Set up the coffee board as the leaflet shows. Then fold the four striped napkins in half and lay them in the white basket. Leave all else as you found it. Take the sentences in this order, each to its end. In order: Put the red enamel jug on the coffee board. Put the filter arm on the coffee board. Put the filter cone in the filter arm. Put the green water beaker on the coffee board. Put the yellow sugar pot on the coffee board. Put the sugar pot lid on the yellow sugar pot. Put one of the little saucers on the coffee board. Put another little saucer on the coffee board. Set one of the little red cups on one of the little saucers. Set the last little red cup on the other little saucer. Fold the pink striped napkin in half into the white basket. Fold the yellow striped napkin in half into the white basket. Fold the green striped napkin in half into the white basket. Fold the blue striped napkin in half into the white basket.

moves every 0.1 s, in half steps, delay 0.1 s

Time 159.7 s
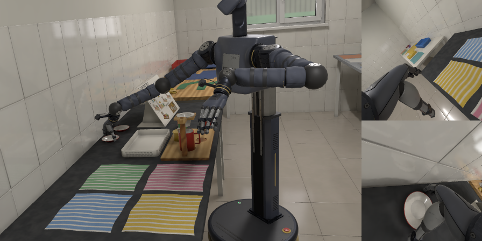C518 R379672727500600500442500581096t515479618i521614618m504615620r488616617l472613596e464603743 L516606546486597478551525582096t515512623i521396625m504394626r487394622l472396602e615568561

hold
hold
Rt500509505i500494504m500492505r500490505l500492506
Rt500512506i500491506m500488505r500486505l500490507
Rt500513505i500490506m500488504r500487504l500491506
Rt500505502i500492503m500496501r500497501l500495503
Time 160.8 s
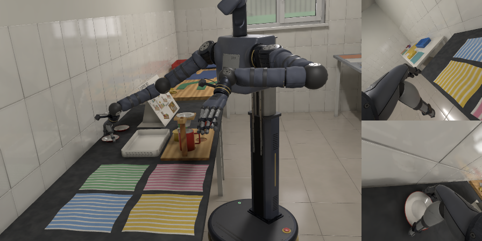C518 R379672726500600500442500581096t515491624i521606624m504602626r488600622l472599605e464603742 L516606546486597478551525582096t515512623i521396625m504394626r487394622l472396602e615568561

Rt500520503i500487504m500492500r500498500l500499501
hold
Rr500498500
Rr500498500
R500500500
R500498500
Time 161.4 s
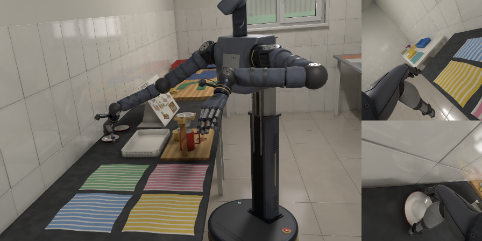C518 R379672727500600500442500581096t515491624i521606624m504601625r488599622l472598605e464603742 L516606546486597478551525582096t515512623i521396625m504394626r487394622l472396602e615568561

R500494500
R502490499t500519503i499489503m500494500r500498500
R502484499
R500480500t499517503
R499478502t499517503i500491502m500495500
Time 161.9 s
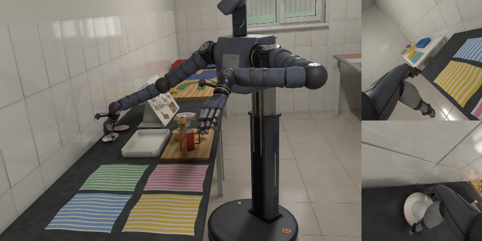C518 R379670726500600500442500581096t515491624i521605624m504601625r488597621l472598605e464603744 L516606546486597478551525582096t515512623i521396625m504394626r487394622l472396602e615568561

R500476500t500516503i500492502
R500478500t501516503i500494502m500496500
R500482500t501515503i500497501
R500486500t501514503i499497501m500496501
R500490500t500513503
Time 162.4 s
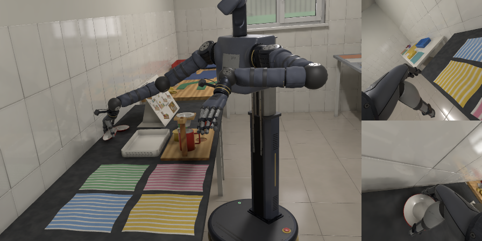C518 R379664727500600500442500581096t515491624i521603625m504601625r488597621l472598605e463602746 L516606546486597478551525582096t515512623i521396625m504394626r487394622l472396602e615568561

Rt500512503
R500498500t500514503i500494502m501494501
Rt500518503i500492502m501493500
Rt500519503i499491502
Rt500520503i499489503m500491500r500497500l500499501
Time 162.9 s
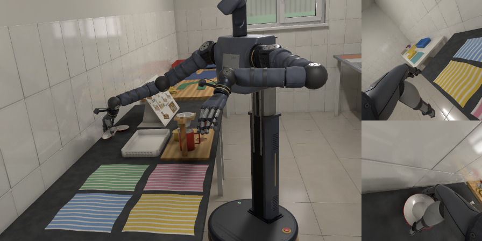C518 R379663727500600500442500581096t515492624i521604625m504601625r488597621l472598605e463601746 L516606546486597478551525582096t515512623i521396625m504394626r487394622l472396602e615568561

hold
hold
Ri499490503m501491501r500502500
Rt499518503
hold
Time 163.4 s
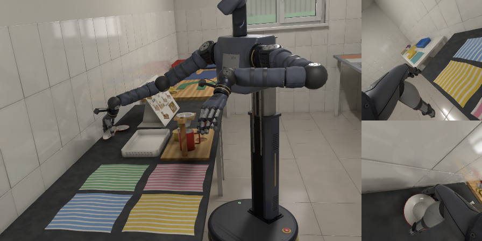C518 R379663727500600500442500581095t515493624i521604625m504601625r488594621l472596607e463601746 L516606546486597478551525582096t515512623i521396625m504394626r487394622l472396602e615568561

Rt500517503i499492502m501492501r500499500
hold
hold
hold
Rt500519503i499494501r500501500
hold
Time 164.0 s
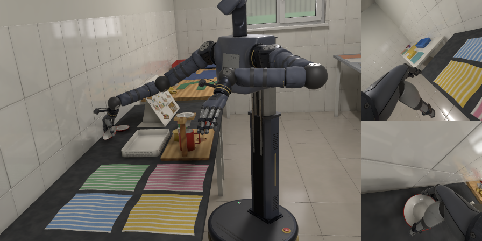C518 R379663727500600500442500581095t515491624i521602625m504600626r488595621l472596607e463601746 L516606546486597478551525582096t515512623i521396625m504394626r487394622l472396602e615568561

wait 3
Rt501518503i499496501m500494500r500499500
Rt501517503
hold
Rr500501500
Rt500516503
hold
hold
R500500500i500497501m501494501r500499500
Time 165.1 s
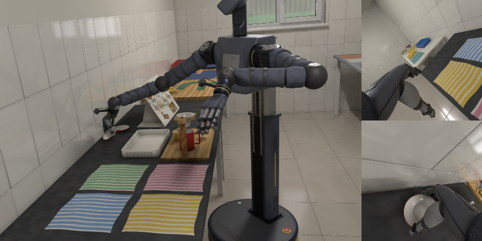C518 R379663727500600500442500581095t515491624i520602625m504600625r488596621l472596607e463601746 L516606546486597478551525582096t515512623i521396625m504394626r487394622l472396602e615568561

R500504500t500515503
R500508500t499516503
R502510499t499516503i499495501
R502510499t499518503m501492500r500501500
R500512500t500518503
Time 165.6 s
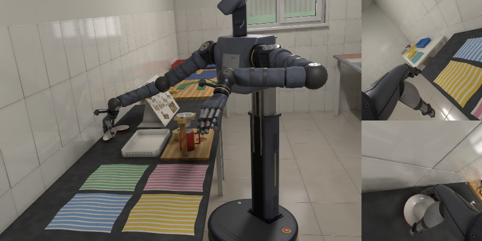C518 R379665726500600500442500581095t514492624i521603625m504601626r488595621l472596607e463602746 L516606546486597478551525582096t515512623i521396625m504394626r487394622l472396602e615568561

R500514500t501519503
R500514500r500499500
R500514500t500518503
R500512500t500517503
R500512500i499496501m501494501r500501500
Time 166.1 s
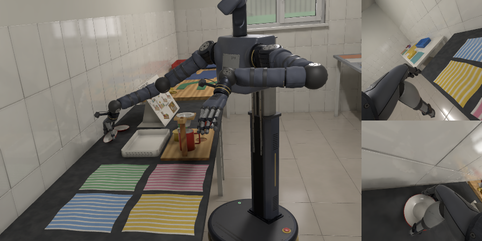C518 R379668727500600500442500581095t514491624i521602625m504600625r488595621l472596607e464603744 L516606546486597478551526582096t515512623i521396625m504394626r487394622l472396602e615568561

R500514500t502517503i499497501
R499514498
Rr500499500
R498510501
hold
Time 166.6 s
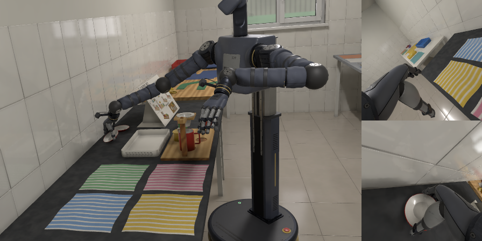C518 R379669727500600500442500581096t513492624i520605625m504601626r488596621l472596607e464603743 L516606546486597478551526582096t515512623i521396625m504394626r487394622l472396602e615568561

Rt504516503i500494502
R498510501500500500500
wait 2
Rt502508502i500497501m500497500l500501500
Rt499500500i500501500m500500501l500501500
Rt500499500m500502500r500502500
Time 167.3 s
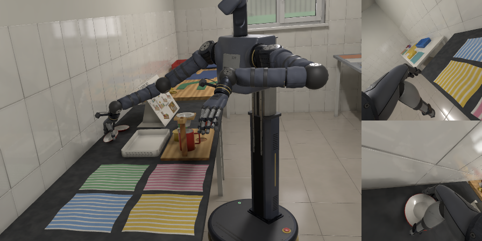C518 R379669727499600500442499581096t514492624i520605625m504601626r488595621l472596607e464603744 L516606546486597478551526582096t515512623i521396625m504394626r487394622l472396602e615568561

Rt500498500i500503499m500503500r500504500l500502499
Rt501498499i500506497m500504499r500505500l500504498
Rt501494497i500509495m500508497r500509500l500509495
Rt502492496i501509495m500509496r500509498l500510494
Rt501494497i501506497r500511496l500509495
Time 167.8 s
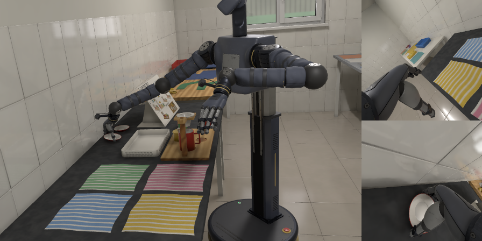C518 R379671727500600500442500581096t514487622i520608623m504606625r487602622l473599605e464603743 L516606546486597478551525582096t515512623i521396625m504394626r487394622l472396602e615568561

Rt501498499
Rr500504499
Rl499504497
hold
Rl499503498
hold
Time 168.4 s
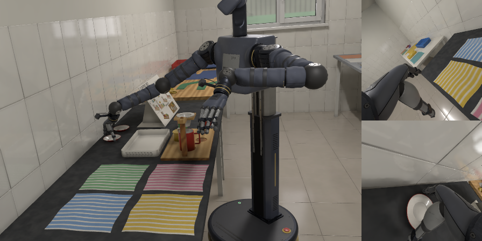C518 R379670727500600500442500581096t515482620i520610622m504612622r487613618l472608600e464603743 L516606546486597478551525582096t515512623i521396625m504394626r487394622l472396602e615568561

hold
R505502503
R510504505
R513506509
R511504509
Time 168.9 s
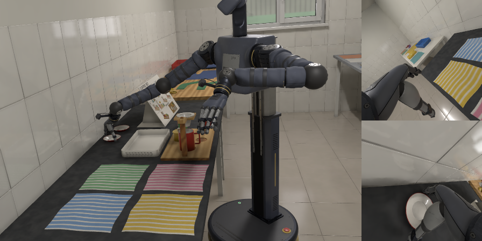C518 R381671727500600500442500581096t515482620i520610622m504612622r487613619l471610598e465604746 L516606546486597478551525582096t515512623i521396625m504394626r487394622l472396602e615568561

R507504504
hold
hold
hold
Rt500504502i501493503m500496502r500495503l501492505
Rt500511505i501491503m500488504r500488503l501491506
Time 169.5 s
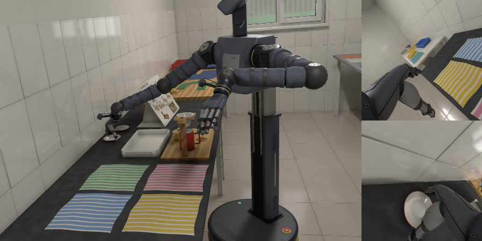C518 R381672728500600500442500581096t515482620i520610622m504612622r487613619l471610598e465605747 L516606546486597478551525582096t515512623i521396625m504394626r487394622l472396602e615568561

Rt500511504m500489503r500492502l500494504
Rt500500499i500499500m500503498l500498501
Rt500503500i500499501m500507498
Rt500505501
R500500500t500507502i500498501m500500501r500499500
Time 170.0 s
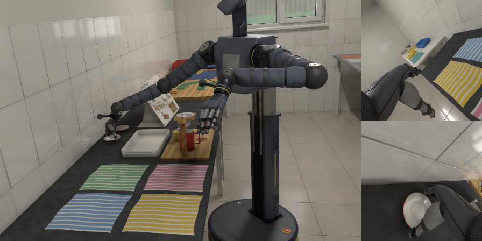C518 R381671728500600500442500581096t515486622i521602625m504608623r487603621l472602604e465605747 L516606546486597478551525582096t515512623i521396625m504394626r487394622l472396602e615568561

Ri499496501m500498501r500498500l500499501
Ri499494502
hold
Ri500496501
hold
R501498502m500499500
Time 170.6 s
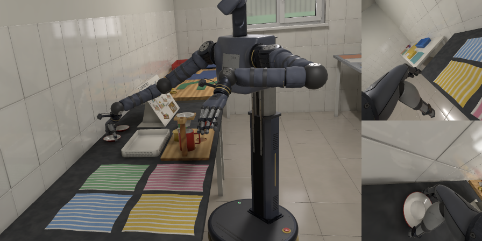C518 R381671728500600500442500581096t515489622i521603625m504607624r487602621l472601604e465605747 L516606546486597478551525582096t515512623i521396625m504394626r487394622l472396602e615568561

R501496502
R500492500t501505502i499494502r500499500l500499500
R500488500t501506502i499493502m500495501r500498500l500499501
R500486500t501511503i500488501m500494501r500493500l500496502
R500484500
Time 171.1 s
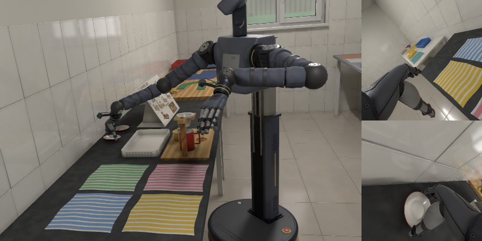C518 R381670728500600500442500581096t515488623i521602625m504604625r487600621l472600605e465604747 L516606546486597478551525582096t515512623i521396625m504394626r487394622l472396602e615568561

R500486500
R500486500t500510503i499493501l500498501
R500490500t500508502i499495501
R500494500t499507502m500501500
Rt499508502
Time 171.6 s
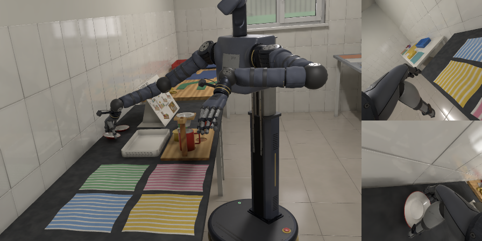C518 R381667728500600500442500581096t515488623i521601624m504601625r487595621l472595607e465604749 L516606546486597478551525582096t515512623i521396625m504394626r487394622l472396602e615568561

Rt500512503i500492502m500499501
Rr500498500
hold
Ri500491502
hold
hold
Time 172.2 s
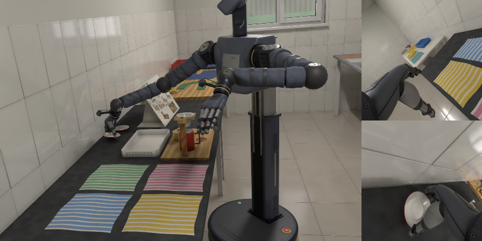C518 R381667728500600500442500581096t515489623i521601625m504601626r487595621l472595607e465603749 L516606546486597478551525582096t515512623i521396625m504394626r487394622l472396602e615568561

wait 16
Rt500510503
R500498500
R502492499e498492507
R502486499
R504474501
R506464498
R508454498
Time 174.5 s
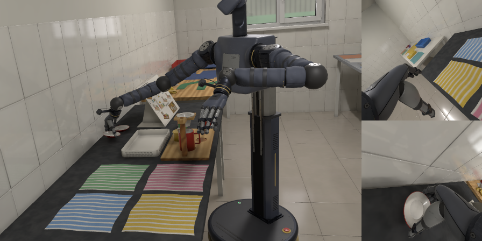C518 R382664728500600500442500581096t515488623i521600625m504601626r487595621l472595607e464602751 L516606546486597478551525582096t515512623i521396625m504394626r487394622l472396602e615567561

R510448497500498500500
R513448496500496500500
R521452492501492498500
R528462488501486498500t500508502i500499501r500506501l500505498
R533474486503482497500t500497499i500507499m500500499r500506500
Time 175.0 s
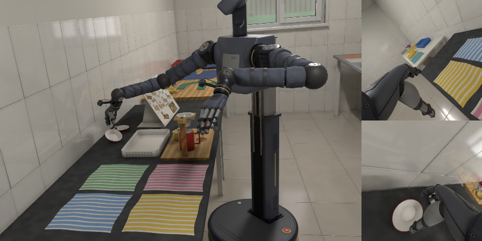C518 R385651727500600501439499579085t515497626i521593626m504601626r487594621l472595607e464599757 L516606546486597478551525582096t515512623i521396625m504394626r487394622l472396602e615567561

R539484484503478497500r500505500
R542486481503476497500
R544488481503476497500e510490533
R542488481503476497500
R541490484503476497500
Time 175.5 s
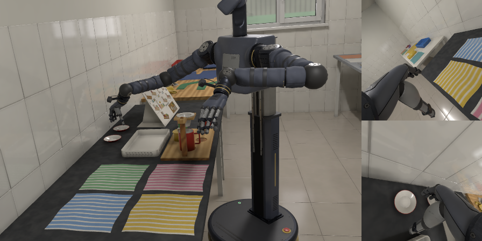C518 R397645722501600504423498564092t515494625i521600625m504601625r487600622l472599605e468597767 L516606546486597478551525582096t515512623i521396625m504394626r487394622l472396602e615567561

R526494488
hold
hold
hold
B498500500
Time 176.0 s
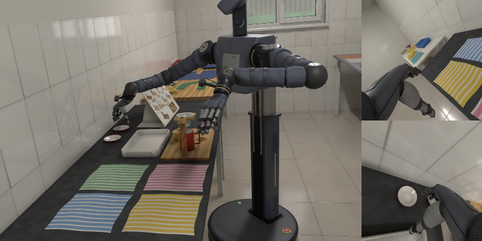C518 R401644720502600506418498557092t515494625i521600625m504601625r487600622l472599605e468597769 L516606546486597478551525582096t515512623i521396625m504394626r487394622l472396602e615567561

B490500500
B477500500
B463500501
B452500501
B444500501
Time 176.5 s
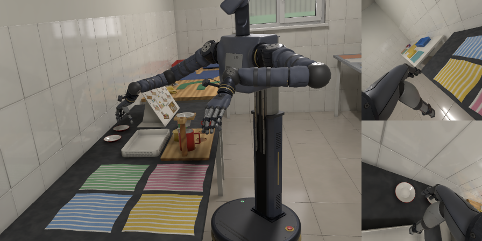C518 R410645726503600506418499557092t515494625i521600625m504601625r487600622l472599605e480597776 L524606552487597479551525582096t515512623i521396625m504394626r487394622l472396602e627567569

B439500501
B436500502
B437500502
B442500501
B449500501
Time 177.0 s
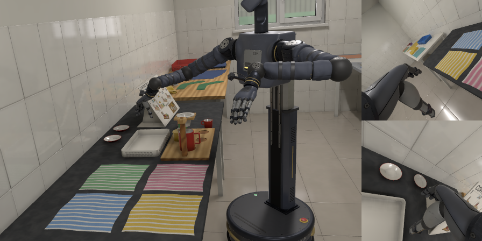C518 R434644742502600506418499557092t515494625i521600625m504601625r487600622l472599605e502597791 L550606569487597478551525582096t515512623i521396625m504394626r487394622l472396602e649567584

B459500501
B472500501
B486500500
hold
hold
